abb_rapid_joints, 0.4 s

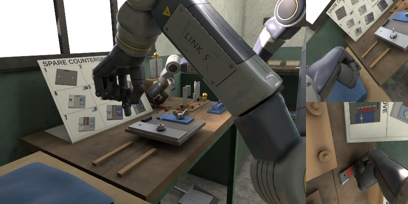R joints 44 47 -62 69 17 -66 -15, 606 -359 10, -3 -54 -84, 93 30 -23, 0, tips 21 44 80, 20 35 102, 6 44 75, -14 118 116, -22 38 60. L joints 59 38 -43 114 51 -101 -13, 444 259 172, 0 0 -100, -88 47 0, 0, tips 21 -44 80, 17 -48 125, 6 -43 74, -10 -40 67, -22 -39 60. Torso joints 592. Base. Camera 235 624 296, 37 -89 -25, -93 -38 -4
T_ROB_R: MoveAbsJ [43.7,46.7,-62.0,69.3,17.1,-66.0,-15.2], vmax, fine, tool0;
T_ROB_R: g_MoveTo 0.0;
T_ROB_R: Set_thumb [20.8,44.0,80.2];
T_ROB_R: Set_index [19.9,35.1,102.2];
T_ROB_R: Set_middle [5.9,43.6,74.6];
T_ROB_R: Set_ring [-13.7,117.9,116.3];
T_ROB_R: Set_little [-22.2,38.4,59.9];
T_ROB_L: MoveAbsJ [58.8,38.5,-43.3,114.4,51.1,-101.4,-13.4], vmax, fine, tool0;
T_ROB_L: g_MoveTo 0.0;
T_ROB_L: Set_thumb [21.0,-43.8,80.4];
T_ROB_L: Set_index [17.1,-48.3,124.6];
T_ROB_L: Set_middle [6.0,-43.4,74.4];
T_ROB_L: Set_ring [-9.9,-40.4,66.6];
T_ROB_L: Set_little [-22.2,-38.9,60.0];
Set_torso [592.2];
Set_base [0.0,0.0,0.0];

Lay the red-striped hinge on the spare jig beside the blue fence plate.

T_ROB_R: MoveAbsJ [53.8,43.4,-62.9,75.9,28.1,-63.6,-27.4], vmax, fine, tool0;
T_ROB_R: Set_thumb [21.2,44.3,80.3];
T_ROB_R: Set_index [19.8,30.9,95.7];
T_ROB_R: Set_middle [5.8,43.5,74.9];
T_ROB_R: Set_ring [-12.0,107.5,123.5];
T_ROB_L: MoveAbsJ [58.8,38.6,-43.3,114.3,51.1,-101.4,-13.4], vmax, fine, tool0;
T_ROB_L: Set_thumb [20.9,-44.1,80.2];
T_ROB_L: Set_index [17.2,-47.7,124.6];
T_ROB_L: Set_middle [6.0,-43.4,74.3];
T_ROB_L: Set_little [-22.2,-39.0,59.9];
